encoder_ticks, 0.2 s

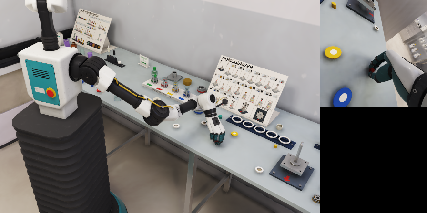R joints 8 55 63 21 -96 114, 253 -724 15, 0 1 -100, -71 -71 0, 9, tips 15 33 125, 24 57 126, 7 57 126, -10 41 62, -21 39 56. Torso joints 391. Base. Camera -993 -837 1017, 79 27 -55, 34 -94 2
2134,2669,2760,2290,959,3342,9,15,33,125,24,57,126,7,57,126,-10,41,62,-21,39,56,391,0,0,2048

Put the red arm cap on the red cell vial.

2144,2643,2838,2254,906,3342,0,15,38,123,24,55,125,6,56,125,-10,40,62,-21,39,57,391,0,0,2048
